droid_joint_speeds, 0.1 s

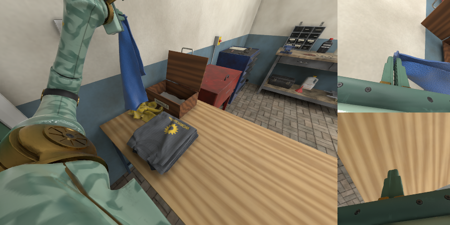R joints 63 73 -66 142 96 -103 10, 358 -274 975, 26 2 -96, 96 -1 26, 0. L joints 40 75 20 119 65 -106 -6, 431 588 1395, 78 62 -9, 8 -25 -96, 4. Torso joints 344. Base. Head 42 40. Camera 127 57 1391, 57 51 -64, 67 -74 0

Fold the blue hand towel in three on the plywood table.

[0.00, 0.00, 0.00, 0.00, 0.00, 0.00, 0.00, 1.00, 0.00, 0.00, 0.00, 0.00, 0.00, 0.00, 0.00, 0.98, 0.000, 0.000, 0.000, 0.00, 0.00, 0.00]
